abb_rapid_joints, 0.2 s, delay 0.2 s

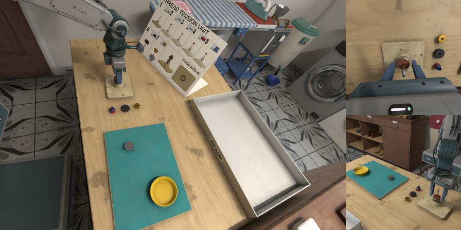R joints -28 40 0 83 0 56 21, 582 270 68, 1 0 -100, 11 -99 0, 46. Torso joints 436. Camera 562 -274 598, 32 50 -81, 94 -24 23
MoveAbsJ [-27.5,40.1,-0.1,83.2,-0.2,56.5,21.0], vmax, fine, tool0;
g_MoveTo 46.0;
Set_torso [435.8];

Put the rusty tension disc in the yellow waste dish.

MoveAbsJ [-27.4,39.9,-0.1,83.1,-0.3,56.9,20.8], vmax, fine, tool0;
g_MoveTo 28.0;
